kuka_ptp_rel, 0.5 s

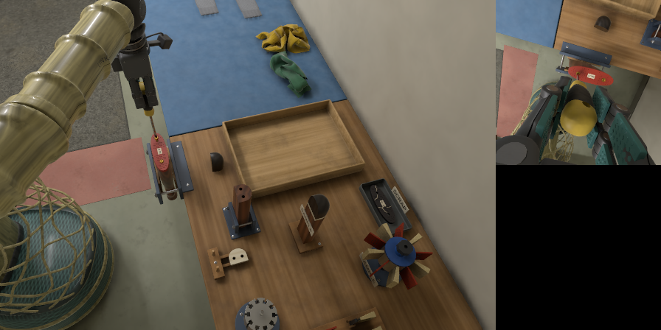R joints 118 21 78 107 -65 -82 -114, 623 88 316, 0 0 -100, 26 -97 1, 30. Torso joints 642. Base. Camera 821 -525 983, 5 53 -85, 100 -2 5

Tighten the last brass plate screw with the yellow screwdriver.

PTP_REL {A1 4.17, A2 -1.16, A3 -5.49, A4 0.22, A5 3.17, A6 4.72, A7 38.10}
GRIP(0.0)
